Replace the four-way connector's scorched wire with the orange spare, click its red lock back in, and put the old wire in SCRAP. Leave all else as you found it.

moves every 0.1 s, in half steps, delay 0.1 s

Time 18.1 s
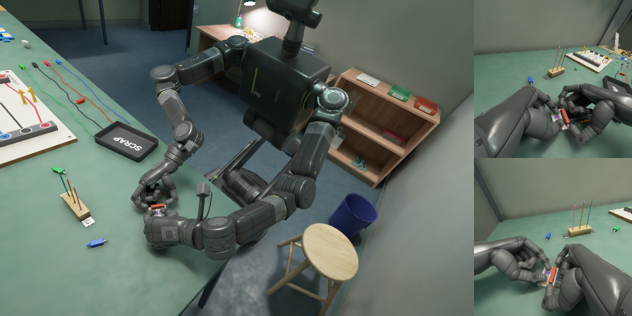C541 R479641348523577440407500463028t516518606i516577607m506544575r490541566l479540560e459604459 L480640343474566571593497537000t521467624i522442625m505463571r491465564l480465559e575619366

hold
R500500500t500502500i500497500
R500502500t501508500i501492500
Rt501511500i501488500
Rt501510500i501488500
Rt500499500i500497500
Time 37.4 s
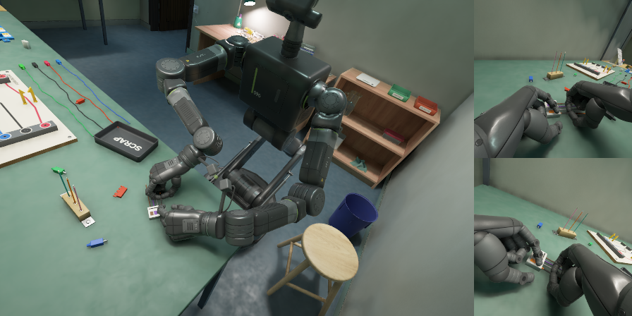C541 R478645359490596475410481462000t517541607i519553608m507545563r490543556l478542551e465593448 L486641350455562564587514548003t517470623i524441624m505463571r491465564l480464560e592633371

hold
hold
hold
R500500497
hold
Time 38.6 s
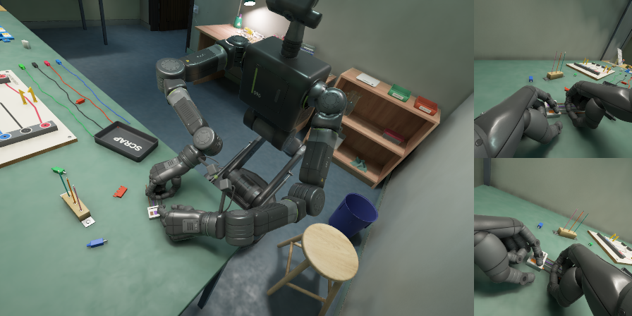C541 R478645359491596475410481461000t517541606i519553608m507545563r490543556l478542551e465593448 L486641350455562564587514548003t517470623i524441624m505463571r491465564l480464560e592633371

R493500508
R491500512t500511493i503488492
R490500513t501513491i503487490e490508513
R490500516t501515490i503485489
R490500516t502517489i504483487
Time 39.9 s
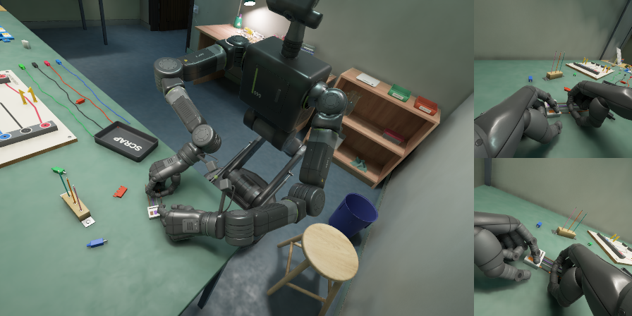C541 R478645361491596475410481460000t516541606i519553608m507545563r490543556l478542551e463594450 L486641350455562564587514547003t517470623i525440624m505463571r491465564l480464560e592633371

R491500502500500500500 L505524496
R491500502
R490500503
R490500503
R490500503
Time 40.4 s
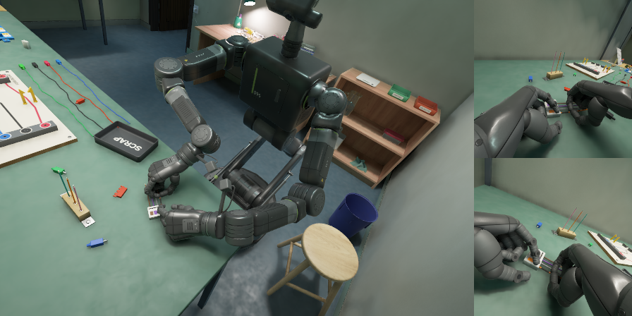C541 R477645360491596475411481459000t516541606i519553608m507545563r490543556l478542551e463594450 L486641350455562564587514547003t517470623i525440624m505463571r491465564l480464560e592633371

hold
R497500500t502516489i503484487
Rt502511493i503487491m500500499r500500499l500501499
Rt501508494i502490493
hold
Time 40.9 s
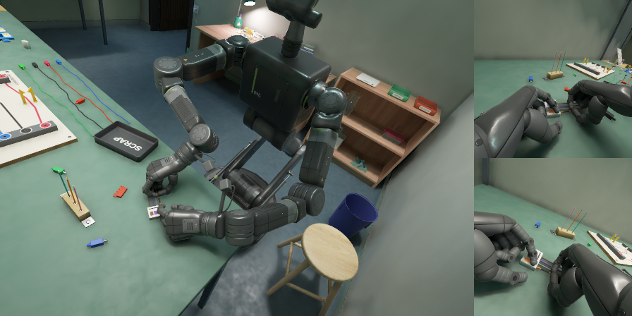C541 R476645361491596475410481460000t516541606i519553608m507545562r490543555l478542551e463594451 L486641350455562564587514548003t517470623i524440624m505463571r491465564l480464560e592633371

Rt501509495l501500501
hold
R500500500
R500500503500498500500
R499500506
R496500508
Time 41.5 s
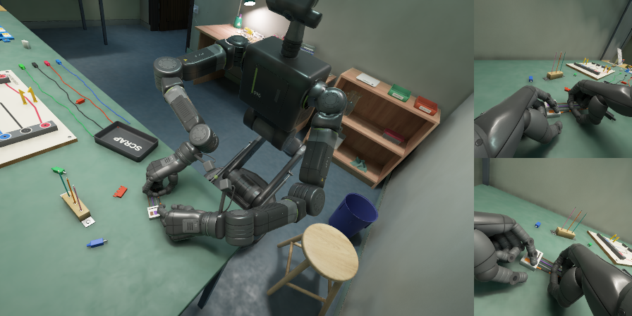C541 R476645361491596475411481460000t516540606i519553608m507545562r490543555l478542551e463594451 L486641350455562564587514548003t517470623i524440624m505463571r491465564l480464560e592633371

R496500508
R497500510
R498500507
hold
R498498501
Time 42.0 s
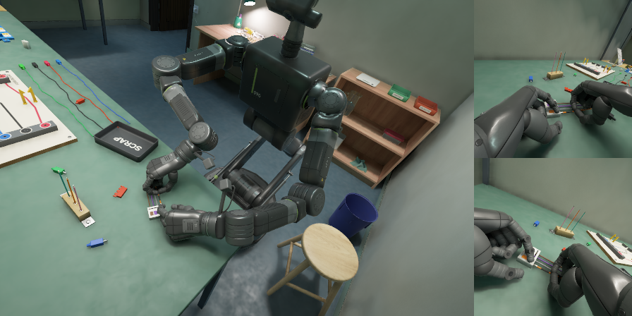C541 R475645363491596475411481459000t516540606i519553608m507545562r490543555l478542551e461594452 L486641350455562564587514548003t517470623i524440624m505463571r491465564l480464560e592633371

hold
hold
R500500500
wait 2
R497500502t502509495m500500501r500500501
R497498505
R494496512
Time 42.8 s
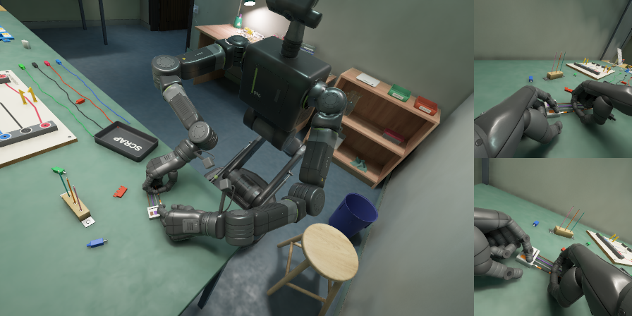C541 R475645363491596475411481459000t516540606i519553608m507545562r490543556l478542551e460593453 L486641350455562564587514548003t517470623i524440624m505463571r491465564l480464560e592633372

R495492517500498500500
R489480519503496500500
R485466520504494499500
R476450511506490498500
R464442506508486497500
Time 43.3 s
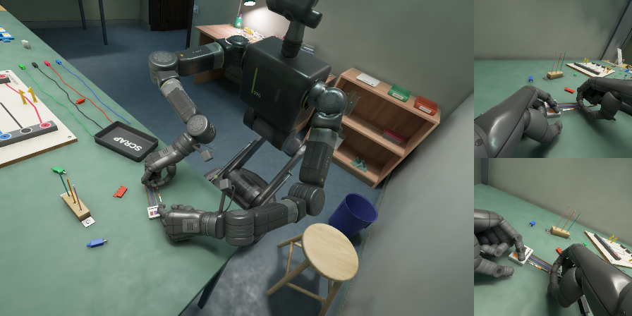C541 R473641367492597476412482457000t516540606i519553608m507545562r490543556l478542551e457591456 L486641350455562564587514548003t517470623i524440624m505463571r491465564l480464560e592633371

R448440505510484497500
R436444512510482497500 L504520499501498494500
R425458531510482497500 L503516500501496494500
R423468551510480497500 L502510503501494494500
R429480574510480497500 L501504504499494496500l502501498
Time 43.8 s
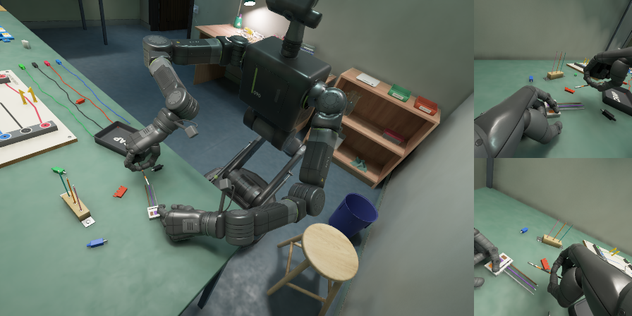C541 R460628371497598483418487444000t516540606i519553608m507545562r490543556l478542551e450582466 L486641350455562564586513549003t517471623i524440624m505463571r491465564l480464560e592633372

R434490590510480497500 L501494507499494496500l503502496
R444500603510482497500 L501486507l502501498
R452508604510482497500 L499480506500496497500t498502500
R466516598509482495500 L497476500t499501500l500499501
R472526591509484495500 L496476495500500497500t499501500
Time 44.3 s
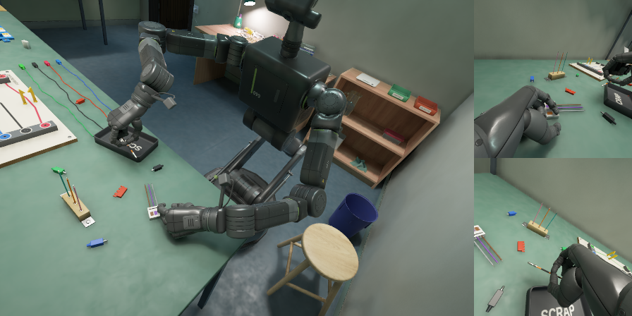C541 R445627392501600491428495431000t516540606i519553608m507545562r490543556l478542551e440579490 L486639350454563562585511552004t513472623i523442624m505463571r491465564l481466558e594633371

R482534570508488497500 L494482489501504494500
R487540548506492498500t503509495i502491494 L490488485501508492500l500500501
R495546527 L488494481503508490500
R497546512 L487494480504510489500
R501540504 L488494481503510488500
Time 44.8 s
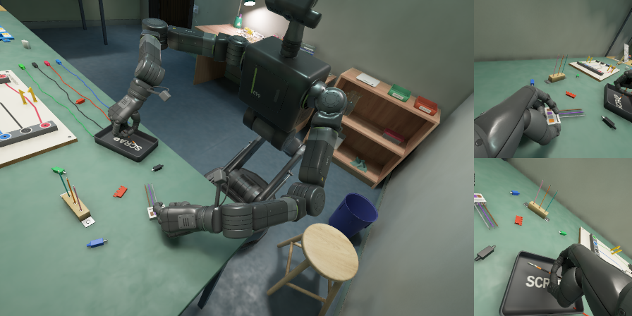C541 R440635408504600497435500424000t516540606i519553608m507545562r490543556l478542551e438582506 L484636347459565564587506549004t512472623i523442624m505463571r491465564l480465559e589628368

R501528502 L488492481501508489500
R503518500 L489494483503508490500
L492494486501506492500
R500502500 L494494489501504494500
L496496495499504496500
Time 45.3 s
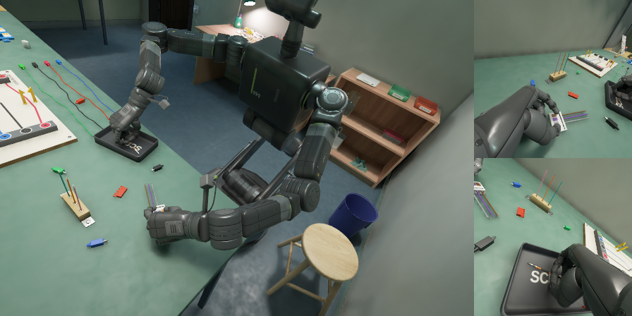C541 R440642408505600497435500424000t516540606i519553608m507545563r490543556l478542551e439585507 L481635343470566568590497543004t512472623i523442624m505463571r491465564l480465559e579619365

L499498498500502497500
R503498500
hold
hold
hold
hold
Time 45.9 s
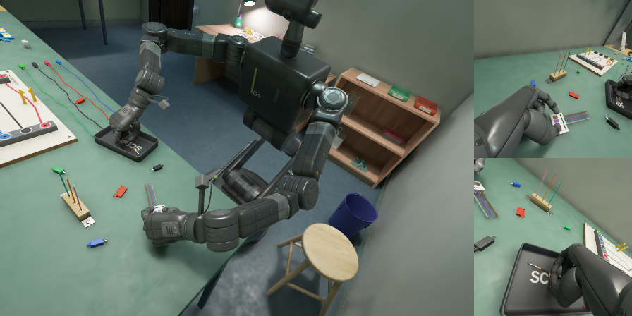C541 R440642408504600497435500424000t516540606i519553608m507545563r490543556l478542551e439585507 L480634342472567569591495542004t512472623i523442624m505463571r491465564l480465559e577617364

hold
R504496502 L504500499
hold
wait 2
R501500502t503507496i502493495
Rt501502499i500498499
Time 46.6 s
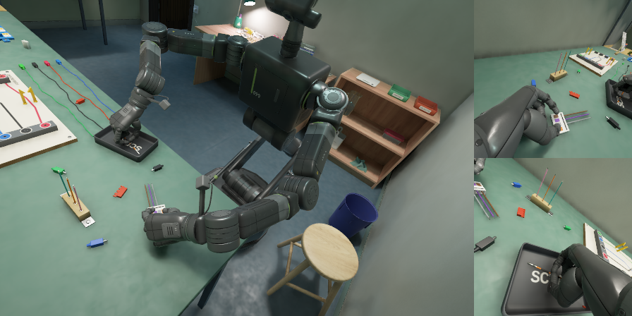C541 R440642408504600497435500424000t516540606i519553608m507545563r490543556l478542551e439585507 L481635342472567569591495542004t512472623i523442624m505463571r491465564l480465559e577617364

R501500502t500499500i500501500
Rt499498500
Rt499498500i499502500
Rt500495500i499506500m500499503r500499502l500499501
R501490502i499506500m500499506r500500504l501498504
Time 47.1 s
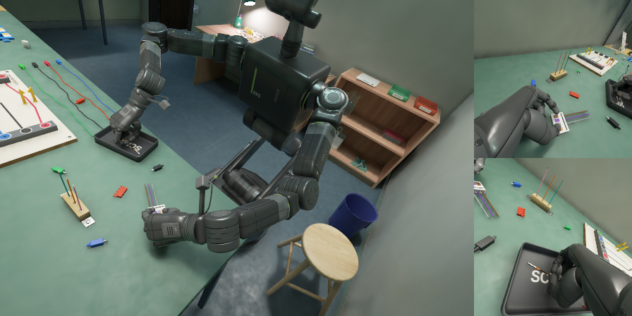C541 R440642408504600497435500424000t516538606i519555608m507545563r490543556l478542551e439585507 L481635342472567569591495542004t512472623i523442624m505463571r491465564l480465559e577617364

R501480502t501497500i499504500r500499504l500499503
R502462499m500500506r500497504l500498505
R502446499m500500506r500497504l500500503
R501432494m500500502r500498504l500500502
R499426488m499500502r500500502l500500502
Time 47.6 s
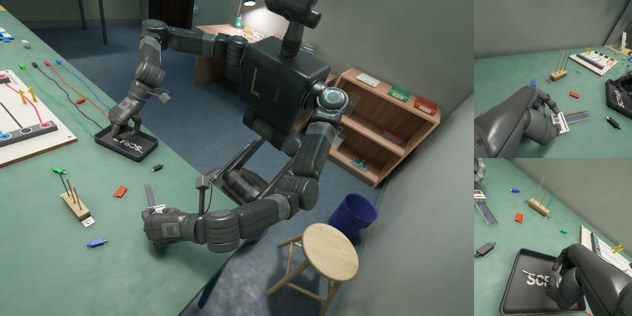C541 R440635408504600497435500424002t517535606i518560608m507544572r490540563l478540557e438583507 L480635342472567569591495542004t512472623i523442624m505463571r491465564l480465559e577617364

R497422480m499500502r500500502
R495424474
R495438478m500500501l501500501
R498458484r500501501l501499501
R499478493
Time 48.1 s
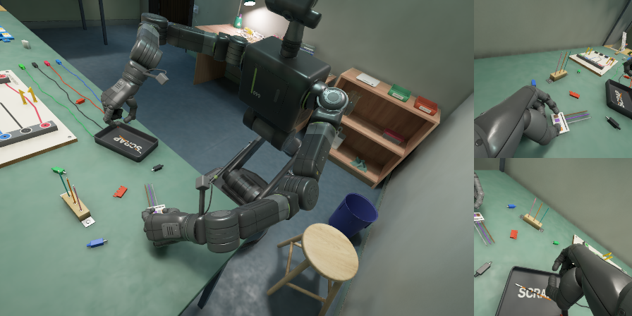C541 R439618403505600497435501424002t517535606i518560608m506544574r490540565l479540559e438575502 L481635342472567569591495542004t512472623i523442624m505463571r491465564l480465559e577617364

hold
hold
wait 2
R506500498498502497500
R511502494495504491500e501496494
R519506488494510482500e501494492
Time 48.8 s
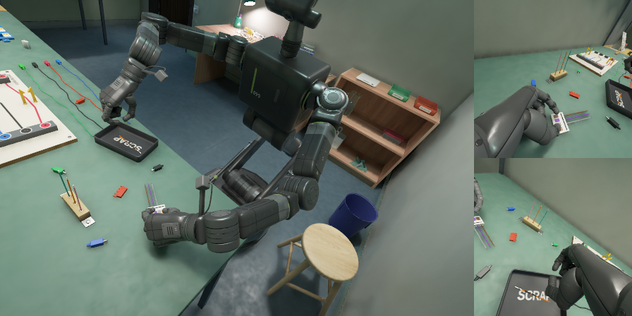C541 R439617402507600495434501425002t517535606i518560608m506544574r490540566l479539560e439575501 L480635342472567569591495542004t512472623i523442624m505463571r491465564l480465559e577617364

R526508482491514476500e501496489
R533510477490520467500e502500486
R539510472488524459500e502500483
R544510468487530451500e501500482
R547510463487536444500e501502479
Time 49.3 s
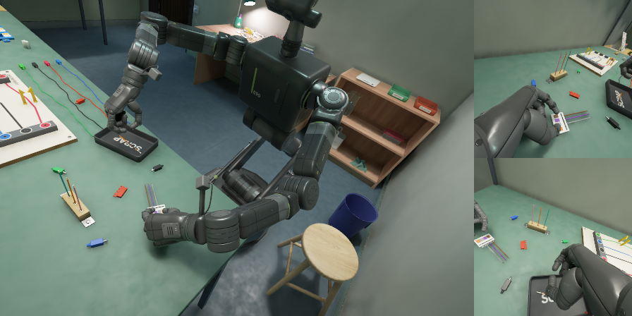C541 R447619396530594485425514435002t517535606i518560608m506544574r490540566l479539560e439574499 L481635342472567569591495542004t512472623i523442624m505463571r491465564l480465559e577617364

R548506457486544437500e503502478
R548500454488550430500e504500476
R547498453490554426500e505498473
R542498449494560421500e505500471
R534492446496564417500e505500471
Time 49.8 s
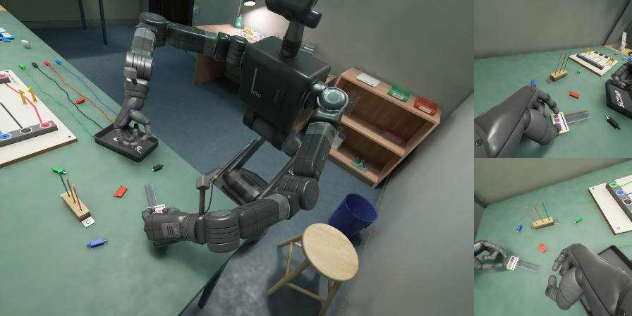C541 R460620384564563457424553464002t517535606i518560608m506544574r490540566l479539560e439574494 L481635342472567569591495542004t512472623i523442624m505463571r491465564l480465559e577617364

R524488443499568412500e506500469
R515490445502572409500e507502467
R505490445507576408500e508500468
R496494447508576407500e508500468
R485494448510578403500e509498470
